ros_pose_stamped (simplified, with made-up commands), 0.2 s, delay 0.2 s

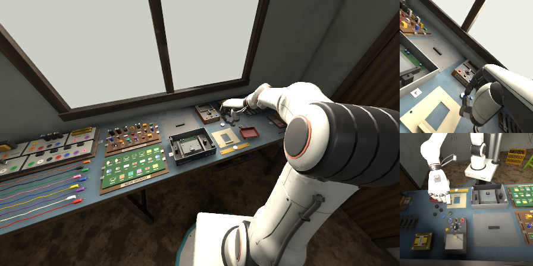R 646 45 75, 7 6 -100, 79 61 9, 0, tips 25 53 155, 26 81 157, 9 64 89, -14 61 79, -31 59 72. Base. Head 4 45. Camera 22 163 606, 70 5 -71, 8 -100 0
pose: {position: {x: 0.6460, y: 0.0452, z: 0.0753}, orientation: {x: 0.441, y: 0.897, z: 0.041, w: 0.021}}
gripper: {position: 0.0000}
thumb: {thumb_x: 0.0246, thumb_y: 0.0533, thumb_z: 0.1547}
index: {index_x: 0.0263, index_y: 0.0806, index_z: 0.1569}
middle: {middle_x: 0.0091, middle_y: 0.0641, middle_z: 0.0890}
ring: {ring_x: -0.0144, ring_y: 0.0609, ring_z: 0.0794}
little: {little_x: -0.0311, little_y: 0.0593, little_z: 0.0720}
base: {forward: 0.0000, left: 0.0000, turn_left: 0.000}
head: {pan: 0.076, tilt: 0.794}

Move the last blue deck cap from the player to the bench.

pose: {position: {x: 0.6978, y: -0.0369, z: 0.0697}, orientation: {x: 0.442, y: 0.896, z: 0.039, w: 0.024}}
thumb: {thumb_x: 0.0286, thumb_y: 0.0793, thumb_z: 0.1387}
index: {index_x: 0.0309, index_y: 0.0557, index_z: 0.1408}
middle: {middle_x: 0.0092, middle_y: 0.0642, middle_z: 0.0889}
ring: {ring_x: -0.0146, ring_y: 0.0613, ring_z: 0.0790}
little: {little_x: -0.0305, little_y: 0.0593, little_z: 0.0720}
base: {forward: -0.0001, left: 0.0000, turn_left: 0.000}
head: {pan: 0.077, tilt: 0.794}
